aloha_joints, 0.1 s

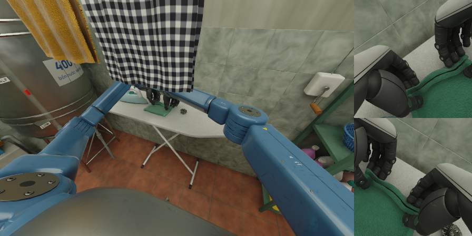R joints 81 -19 -88 48 -132 64 -104, 828 392 909, 1 18 -98, 100 6 2, 28, tips 21 43 177, 30 91 178, 6 92 178, -17 92 172, -39 94 155. L joints 46 51 -26 76 71 -69 -5, 850 517 908, -2 -18 -98, -98 22 -2, 24, tips 21 -43 177, 30 -89 178, 6 -89 178, -18 -89 173, -39 -92 156. Torso joints 338. Camera 138 37 1460, 70 28 -66, 37 -93 0
[0.795, 0.895, -0.453, 1.327, 1.240, -1.208, -0.091, 0.18, 0.021, -0.043, 0.177, 0.030, -0.089, 0.178, 0.006, -0.089, 0.178, -0.018, -0.089, 0.173, -0.039, -0.092, 0.156, 1.421, -0.329, -1.544, 0.843, -2.307, 1.121, -1.820, 0.20, 0.021, 0.043, 0.177, 0.030, 0.091, 0.178, 0.006, 0.092, 0.178, -0.017, 0.092, 0.172, -0.039, 0.094, 0.155, 0.338]

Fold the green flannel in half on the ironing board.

[0.796, 0.899, -0.455, 1.330, 1.239, -1.220, -0.087, 0.24, 0.021, -0.037, 0.177, 0.030, -0.092, 0.178, 0.006, -0.092, 0.178, -0.018, -0.093, 0.173, -0.039, -0.096, 0.155, 1.422, -0.330, -1.542, 0.844, -2.300, 1.130, -1.824, 0.26, 0.021, 0.039, 0.177, 0.030, 0.094, 0.178, 0.006, 0.095, 0.178, -0.017, 0.095, 0.172, -0.039, 0.098, 0.155, 0.338]
